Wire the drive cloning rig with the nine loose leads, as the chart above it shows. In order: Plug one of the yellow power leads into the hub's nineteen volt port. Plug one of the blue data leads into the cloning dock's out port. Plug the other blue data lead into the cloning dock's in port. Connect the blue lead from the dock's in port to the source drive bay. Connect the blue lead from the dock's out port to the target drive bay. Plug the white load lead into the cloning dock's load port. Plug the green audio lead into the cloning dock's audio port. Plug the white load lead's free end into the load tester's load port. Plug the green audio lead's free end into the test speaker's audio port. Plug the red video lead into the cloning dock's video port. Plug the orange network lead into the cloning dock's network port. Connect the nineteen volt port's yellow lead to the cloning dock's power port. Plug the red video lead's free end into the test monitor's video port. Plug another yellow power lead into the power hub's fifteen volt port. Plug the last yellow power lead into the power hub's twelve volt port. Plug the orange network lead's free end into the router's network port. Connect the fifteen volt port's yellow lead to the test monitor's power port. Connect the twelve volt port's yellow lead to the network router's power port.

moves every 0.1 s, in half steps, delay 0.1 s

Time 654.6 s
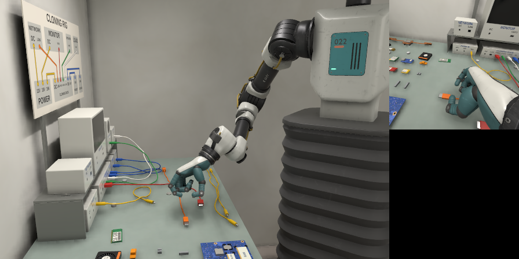C512 R496600468497586448400500505015t518526606i517568607m507543574r490540566l478540559e559534558

R501500498i500499500
R501512498t499501500i500498500
R502526496t500506498i501495498m500500498r500500498l501500499
R501542498t500501500i500500501m499500500r500500501l501499501
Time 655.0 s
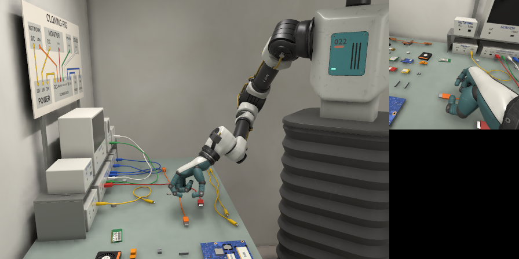C512 R496601469497586448400500505014t517526606i517567607m507543574r490540566l478540559e560534558

R501548498i500501501r500500501
R501544498t500497501l500500501
R502532496
R501516498
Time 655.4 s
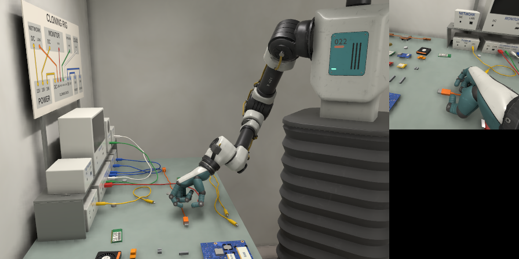C512 R496610469497586448400500506013t517527606i518567608m506543574r490540566l479539560e566541553

hold
hold
hold
hold
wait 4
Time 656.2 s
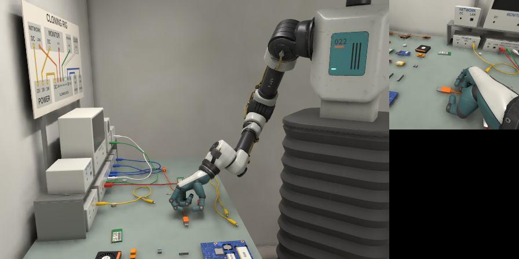C512 R497612469497586448400500505013t517526606i518567608m506543574r490540566l479539560e567542552

R501498498
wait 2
R497504488500498500500
R494510478500496500500
R494514473500496500500
R496516479502496501500
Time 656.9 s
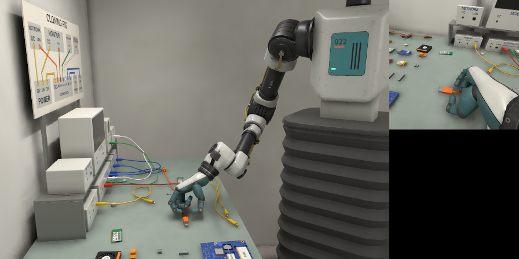C512 R496614467498586448400500504013t517526606i518567608m506543574r490540566l479539560e568544550

R497516486
R499516491
R500510496
hold
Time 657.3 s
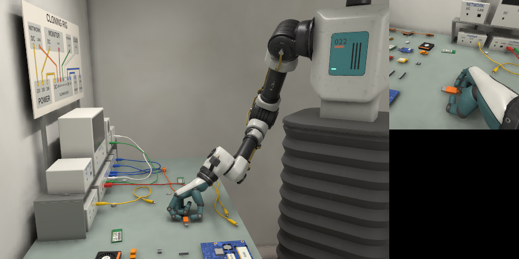C512 R495617464498586449400500502013t517526606i518567608m506543574r490540566l479539560e569548546

hold
Rt500505500i500495500
hold
Ri500495500
Rt500502500i501495500
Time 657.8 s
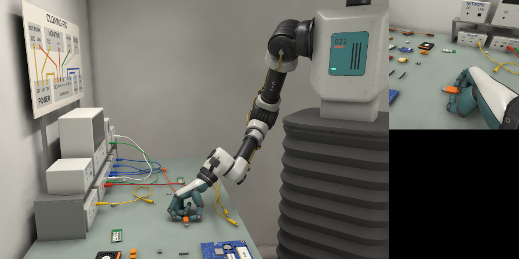C512 R495617464498586449400500502009t517530606i518564608m506543574r490540566l479539560e569548545

Ri501495500
Rt500502500i501494500
Rt500499500i500499499
Rt500502498i500497497m500501500r500500499l500500499
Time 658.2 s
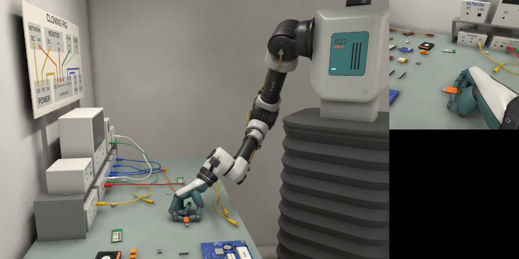C512 R495617464498586449400500502004t517532607i519559609m506543574r490540566l479539560e569548545

Rt501506496i501494495m501500497r500500497l500500497
Rt501509496i501492496l501500497
Rm500500497r500500497
Rt501508497i502490496m500500497r500500497l501501498
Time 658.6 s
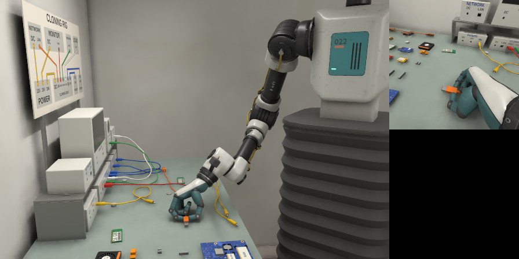C512 R495617464498586449400500502003t518533606i518559607m507543571r490540564l479539557e569548545

Rt501509496m500500497l500500498
Ri502490495m500500497r500500497l500500498
Rm500500497r500500497l500500498
hold
